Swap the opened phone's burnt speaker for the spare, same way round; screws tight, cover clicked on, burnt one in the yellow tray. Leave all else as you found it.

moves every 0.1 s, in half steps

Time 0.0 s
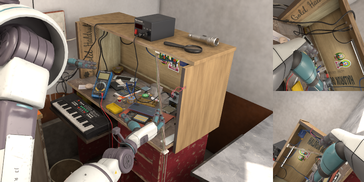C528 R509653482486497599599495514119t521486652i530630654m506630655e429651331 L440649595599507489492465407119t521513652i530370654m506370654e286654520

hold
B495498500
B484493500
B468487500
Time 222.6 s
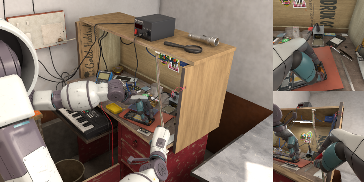C528 R530690498508550586536418545000t522543653i524570655m509556579e466663343 L520701547544587475451500413016t522467653i523416654m509446590e368667528

Lm500500496
L500502500m500500496
Lm500500496
Lm500500496
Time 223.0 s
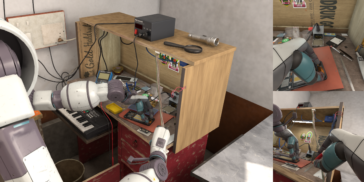C528 R530690498508550586536418545000t522543653i524570655m509556579e466663343 L520701547544587475451500413016t522467653i523416654m509446585e368667528

hold
Lm500500496
hold
Li501505499m500500497
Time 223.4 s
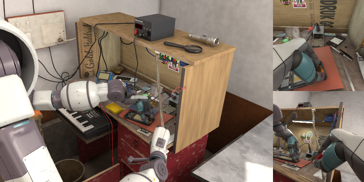C528 R530690498508550586536418545000t522543653i524570655m509556579e466663343 L520701547544587475451500413016t522467653i523416654m509446581e368667528

Lm500499498
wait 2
L500498500
L502494499
L502492499
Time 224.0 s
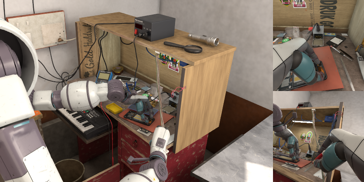C528 R530690498508550586536418545000t522543653i524570655m509556579e466663343 L520701547544587475451500413016t522467653i523416654m509445579e368667528

L500488500
Rt501508498 L500482500
L500472500
L500466500
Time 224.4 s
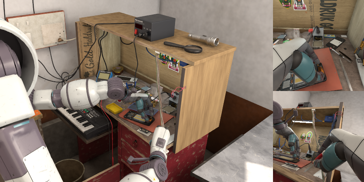C528 R530690498508550586536418545000t522543653i524570655m509556579e466663343 L520698547544587476451500413016t521467653i523416654m509445579e369666529

L500468500
L501478502
hold
hold
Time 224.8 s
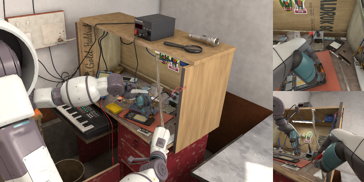C528 R530690498508550586536418545000t521543653i524570655m509556579e466663343 L520693547544587476451500413016t521467653i523416654m509445579e369666529

hold
L469498518498484501500
L436496534498468501500e458518480
L417496544500458500500e448522474
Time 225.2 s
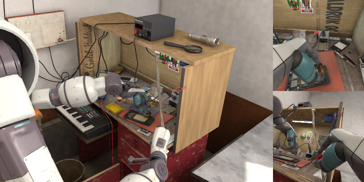C528 R531690498508550586536418545000t521543653i524570655m509556579e466663343 L516692549545587478457499410016t521467653i523416654m509445579e365667528

L418494546502458499500
L418496546501458502500
L421496547501458502500
L421496547501456502500e471516474
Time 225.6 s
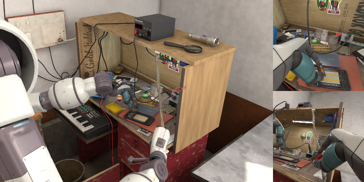C528 R530690498508550586536418545000t521543653i524570655m509556579e466663343 L500691559550586492485499401016t521467653i523416654m509445579e356672521

L421498547501458502500e473512477
L421496547501458502500e479512478
L421496547499458503500e484510475
L424500545499458503500e489510476
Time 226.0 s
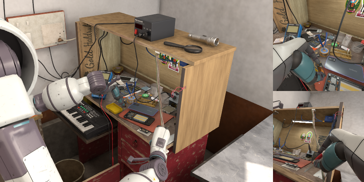C528 R530690498508550586536418545000t521543653i524570655m509556579e466663343 L484690570550586507514499401016t521467653i523416654m509445579e351674517

L432504539501460502500e493508478
L454520525501474502500
L480530510
L496524505
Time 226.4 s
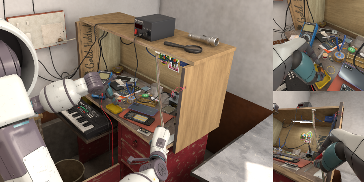C528 R530690498508550586536418545000t521543653i524570655m509556579e466663343 L472692577547587517535499406016t521467653i523416654m509445579e348676513

hold
L500502500501498502500
hold
hold
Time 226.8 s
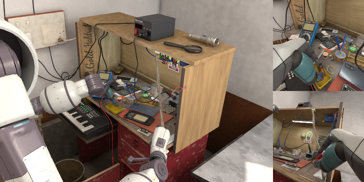C528 R530690498508550586536418545000t521543653i524570655m509556579e466663343 L472694577546587518536500407016t521467653i523416654m509445579e349676513

L497512499
L496526501
L493534500
L494530499
